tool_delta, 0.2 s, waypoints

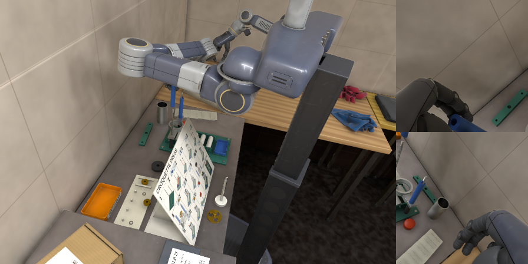R 171 587 1331, 0 100 0, -97 0 -23, 27, tips 15 26 124, 24 68 126, 6 68 125, -10 40 66, -22 39 60. L -40 584 994, -4 100 4, 93 5 -35, 10, tips 15 -34 123, 24 -59 125, 6 -59 124, -10 -42 56, -22 -42 51. Base. Camera 1744, 7 63 77, 99 -10 0

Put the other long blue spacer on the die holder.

R500501500500500500500t500500500i500500500m500500500r500500500l500500500 L507501507500500504490t503480492i497512495m500510496r500500500l501501501 B500500500
